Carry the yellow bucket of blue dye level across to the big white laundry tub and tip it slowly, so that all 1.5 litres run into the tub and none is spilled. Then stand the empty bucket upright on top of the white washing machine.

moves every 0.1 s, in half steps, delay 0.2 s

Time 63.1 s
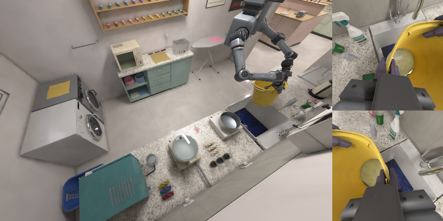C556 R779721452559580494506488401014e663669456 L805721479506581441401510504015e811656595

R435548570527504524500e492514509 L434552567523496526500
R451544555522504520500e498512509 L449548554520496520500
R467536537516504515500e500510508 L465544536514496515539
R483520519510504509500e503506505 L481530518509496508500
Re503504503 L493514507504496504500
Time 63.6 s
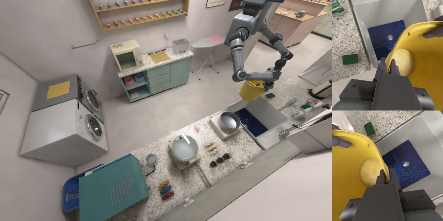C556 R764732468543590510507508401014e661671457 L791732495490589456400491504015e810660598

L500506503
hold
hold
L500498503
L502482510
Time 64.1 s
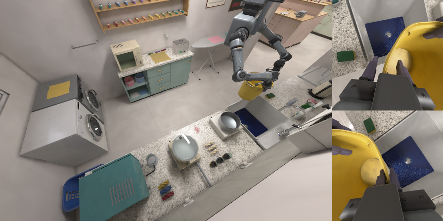C556 R764733469542590510505509400014e661672458 L790734496489590458401489502054e809661598

L507460519
L510434533e523464528
L512416543
R491498498506508500500 L517416550501496499500
R480498493506516500500 L519424554500490497500
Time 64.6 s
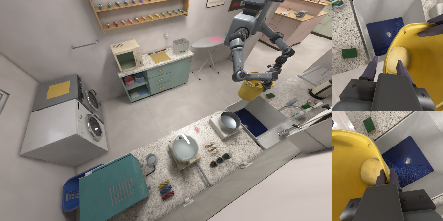C556 R764733469542590510505509400014e661672458 L792720503490590457401489502054e814654604

R470498489504526501500 L518444549498486496500
R465500488504532501500 L522466541498482493500
R460500491506532500500 L521482537498480493500
R458496492506532500500 L521488537497480495500
R460496494507534501500 L522494541497480495500
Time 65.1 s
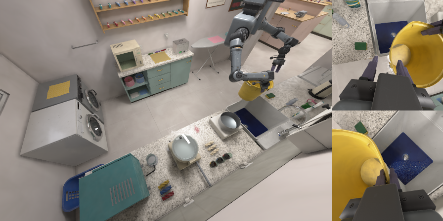C556 R756733466544590500480509403014e651673459 L797706515501590455401495487054e817648616

R462496498506534500500 L527496545495478493500
R462496501504534498500 L531500552495478493500
R463496505506532500500 L535504560495480493500
R468496503506530500500 L541508574495482493500
R472496504504528498500 L546510581496484496500
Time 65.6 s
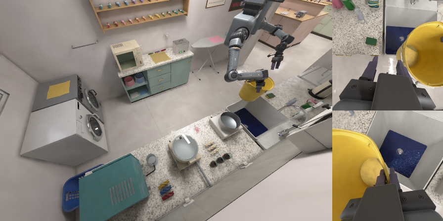C556 R745733466541590486449510415014e643674460 L805706529515587453405500468054e816646632

R481498507504518498500 L543512578497490497500
R490498505504508498500 L535510566497494497500
R497496500503504500500 L525508547
R499496501504502498500 L517506532
R501496501504502496500 L509502516
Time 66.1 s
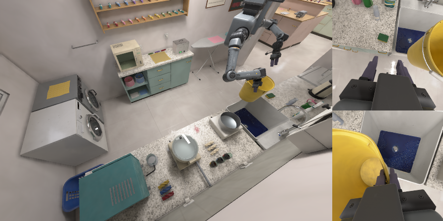C556 R740733466537591480436510424014e641674461 L815709548522585453409501459054e810639655

hold
R501498501
hold
hold
hold
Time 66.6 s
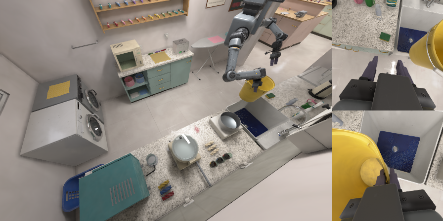C556 R740733466538590480436510424014e641675461 L816709550522585452409501460054e809638657

hold
B498498499
B492495496
B485491493
B478486490
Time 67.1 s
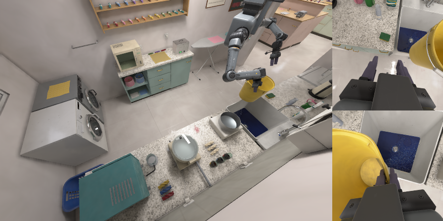C556 R738733466538590480435510425014e638675462 L815709550522585452408501460054e808638657

B472481487
B465478484
B459475481
B455472479
B451469477
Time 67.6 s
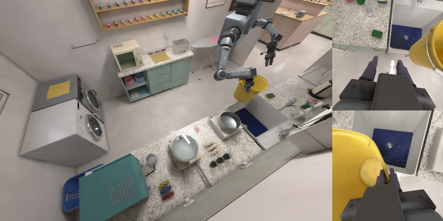C556 R713733467537590478431510428014e613675468 L794709547519585451406501465054e792638654

B447467476
B444465475
B442464474
B441464473
B441464472
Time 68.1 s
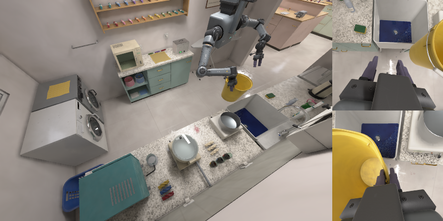C556 R667733473535590474425510435014e569675483 L756709544514585450403501474054e765638651

L501500501 B442464473
B443464474
B446466475
R501498501 B449468476
B453471478
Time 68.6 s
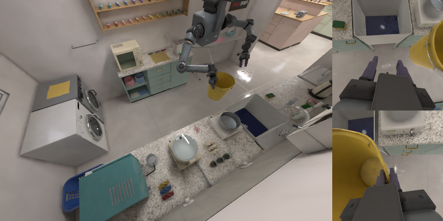C556 R620733483532590471418510443014e523675503 L715709545509585449401501484054e735638650

B457474480
B462476483
B468480486
B475484488
B482488491
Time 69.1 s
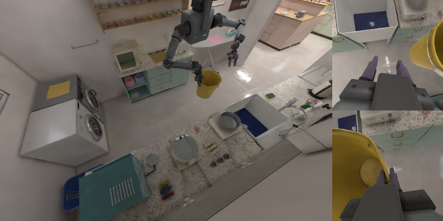C556 R587733494529590469415510449014e492675521 L686709549505585448400501491054e714638652

B489492495
B495497498
B500498498
B504496497
B506491495
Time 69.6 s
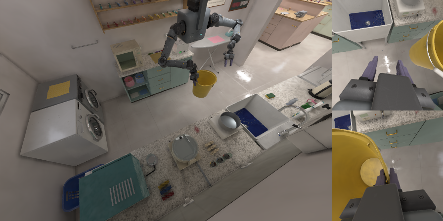C556 R579733497529590468414510451014e484675526 L680709549505585448400501493054e709638652

B507487492
B509484489
B512480487
B515476485
B516473482
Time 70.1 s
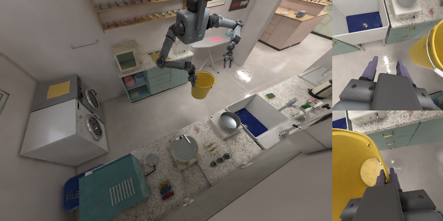C556 R571733489528590467412510454014e476675521 L673709538503585448400501497054e706638640

B518470480
B520467478
B522464477
B524460475
B526457472
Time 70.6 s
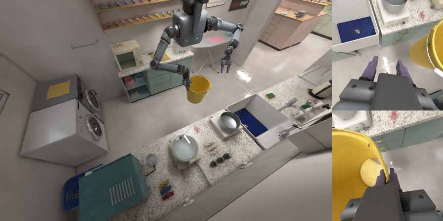C556 R549733472525590465409510461014e458675511 L655709513499585448400501504054e696638612

B527455470
B528452469
B529450468
B531447466
B532445464
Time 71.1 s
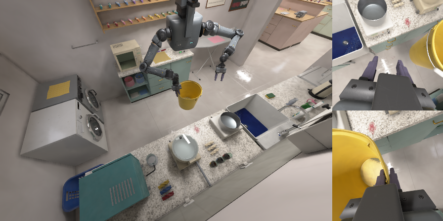C556 R516733450521590463405510472014e430675500 L626709479493585448401501516054e678638572

B533443463
B534442462
B535440462
B536439461
B537438460
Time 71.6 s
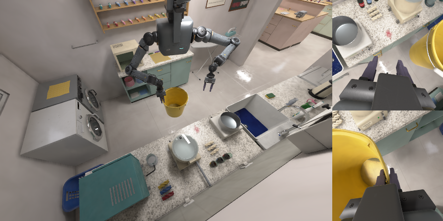C556 R472733428515590460402510486014e394675490 L585709441485585450405501530054e650638526

B537437459
B537437459
B537436459
B537436459
B537436458
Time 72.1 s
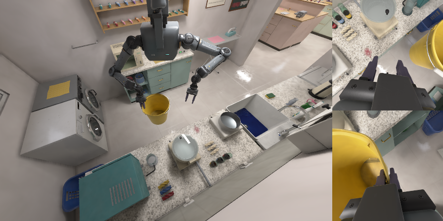C556 R421733412509590458401510501014e353675486 L534709407478585453410501545054e612638481

B537436458
B537436459
B536437460
B535439461
B535440461
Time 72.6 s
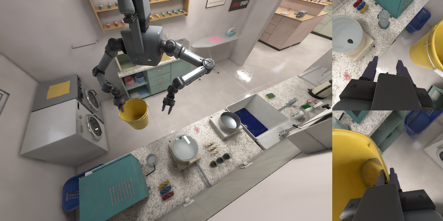C556 R366733404502590457402510517014e312675488 L478709381470585457419501558054e566638442

B535441462
B534442463
B533444464
B531447465
B530449467
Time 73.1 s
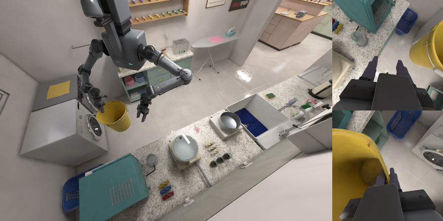C556 R317733405496590457406510531014e274675495 L423709366464585462428501569054e519638413

B529451468
B528454470
B526456471
B524459473
B523462476
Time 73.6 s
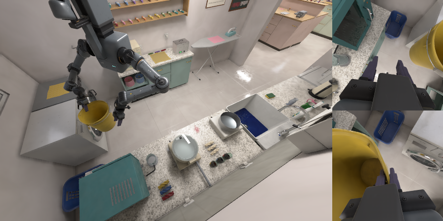C556 R276733411491590458410510542014e245675506 L377709359460585466437501578054e478638395

B521465478
B519469479
B517472481
B515475484
L500500500 B513479487
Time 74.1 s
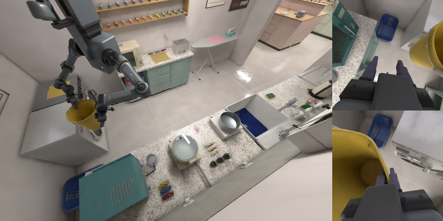C556 R247733418487590459414510550014e225675515 L344709358457585470444501583054e448638385

B511483489
B509486491
B506490493
B504493495
hold
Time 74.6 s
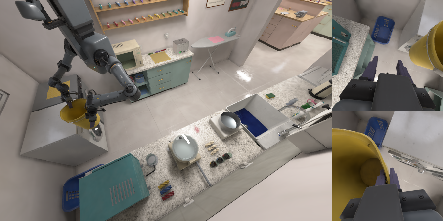C556 R234733423485590460416510553014e215675520 L328709359456585472447501585054e433638381

hold
hold
hold
hold
R500498500
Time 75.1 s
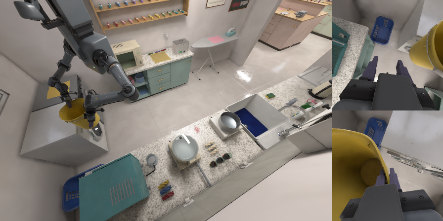C556 R233733423485590460416510554014e215675521 L327709359456585472447501585054e432638381

R496498502
R485496502
R469494505498502496500
R451494507497504497500
R435494509499506499500
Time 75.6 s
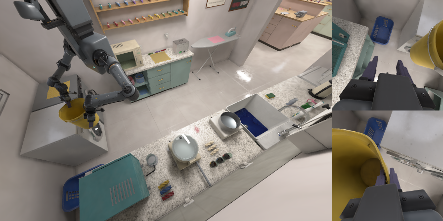C556 R229733424486590460416511554014e214673523 L327709359456585472448501585054e431638380

R419494513500506497500
R407492514498508496500
R402492514499508499500
R403494515499508499500
R404496514499508499500
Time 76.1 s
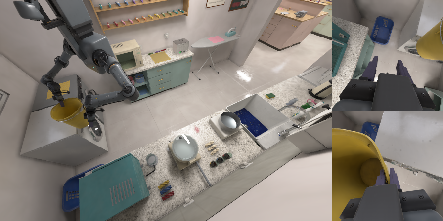C556 R207732427483591461420510559014e209666529 L326709359456585472448501585054e431638381

R403496515499508499500
R403496515497508497500
R404496514497508497500
R404498514499508499500
R403500515499510499500
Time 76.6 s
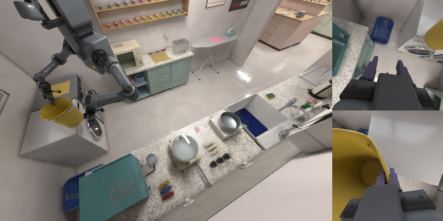C556 R180731432480591463424510564014e207661531 L327709359456585472448501585054e431638381

R403500515499510499500
R405502517499510499500
R405504517497510497500
R405506517497512497500
R406510518499512499500
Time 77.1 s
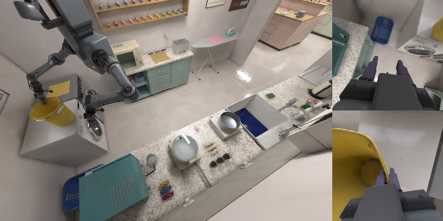C556 R153733436477591465430509570014e205659525 L327709359456585472447501585054e431638380

R412514518499514499500
R427520518499514499500
R446524516499514499500
R470524513499512499500
R489520509497510497500
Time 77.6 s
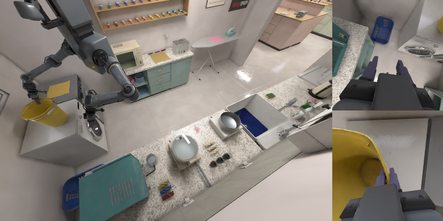C556 R131738441471591469439507579014e203658513 L327709359456585472447501585054e431638380

R499510504
hold
hold
hold
hold
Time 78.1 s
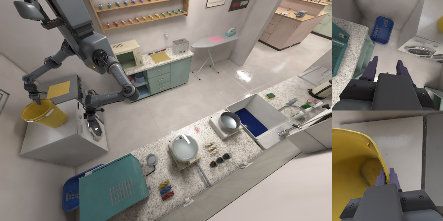C556 R129741443470591471442507581014e204659511 L327709359456585472448501585054e431638380

hold
R501496499
R500496497
hold
hold
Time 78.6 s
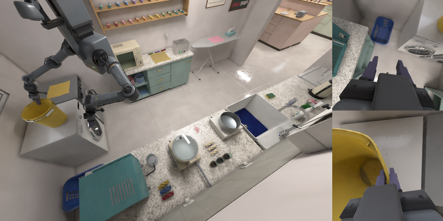C556 R129741443470591471442507581014e204659511 L327709359456585472448501585054e431638380

hold
hold
R501500499
R501506499
R501508499
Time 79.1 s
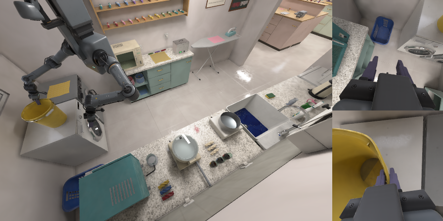C556 R129741442470591471442507581014e204659511 L327709359456585472448501585054e431638380

R500508500
R500508500
R501508499
R501508499
R500508500
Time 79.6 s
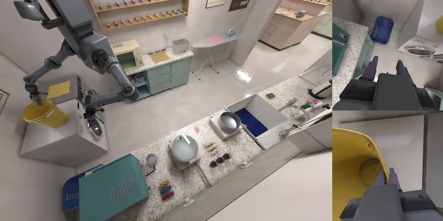C556 R129744442470591471442507581014e205660509 L327709359456585472448501585054e431638380

R501512501
R503498500497500497500
hold
hold
hold
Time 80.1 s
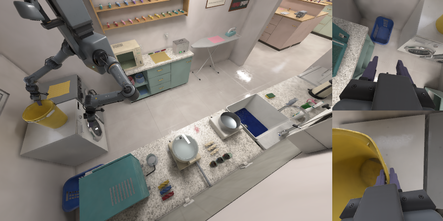C556 R129745442470590470442508581014e205660510 L327709359456585472447501585054e431638381

hold
hold
hold
R501500501500500497500
R503502500503500500540
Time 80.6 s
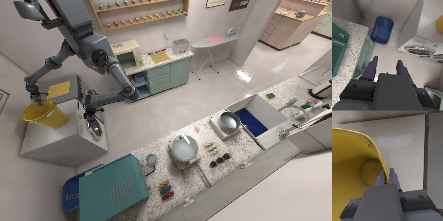C556 R129745442470590470442508581014e205660510 L327709359456585472448501585054e431638380

hold
hold
hold
R500502500
hold
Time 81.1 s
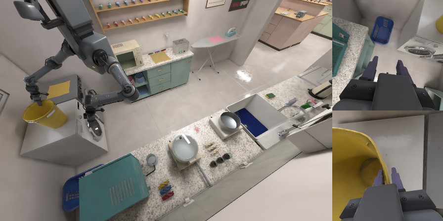C556 R129745442469591471442507581038e205660510 L326709359456585472448501585054e431638381

hold
hold
R501496501
R506482505
R512464513
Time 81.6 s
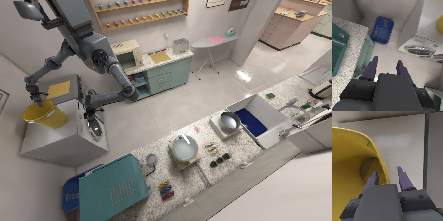C556 R129745442470591471442507581054e205660510 L326709359456585472448501585054e431638380

R521442521
R527426527
R533422529
R541426532
R554442535
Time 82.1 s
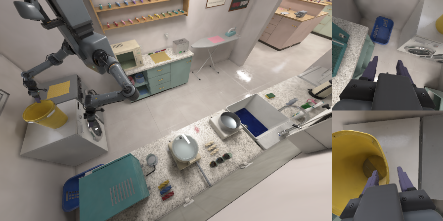C556 R136729448469591471443507582054e203656526 L326709359456585472448501585054e431638381

R569462540
R579480541
R579492538499500499500e507452570
R566498532
R548500521
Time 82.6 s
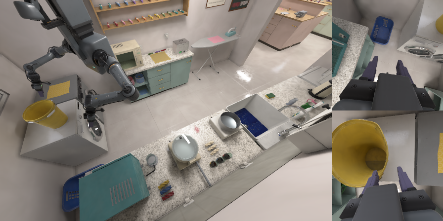C556 R154719459469591471443507582054e204646546 L327709359456585472448501585054e431638380

R526500510
hold
hold
R500502500
hold
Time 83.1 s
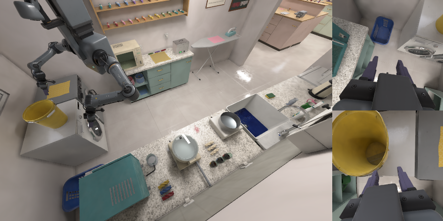C556 R161719462470591470443507582054e205641551 L326709359456585472447501585054e431638380

hold
hold
hold
hold
hold
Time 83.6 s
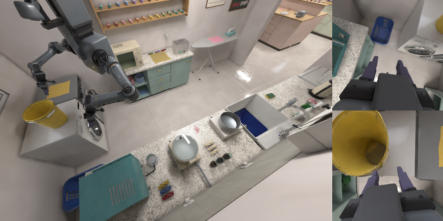C556 R161719462470591470443508582054e205641551 L326709359456585472448501585054e431638380

hold
hold
hold
hold
hold
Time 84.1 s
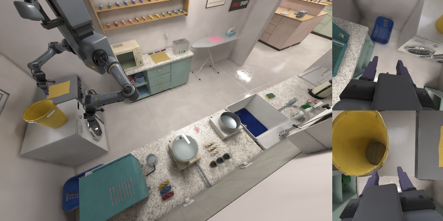C556 R161719462470591470443508582054e205641551 L326709359456585472448501585054e431638380

hold
hold
hold
hold
hold
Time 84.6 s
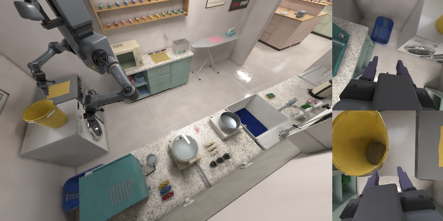C556 R161719462470591470443508582054e205641551 L326709359456585472448501585054e431638380

done
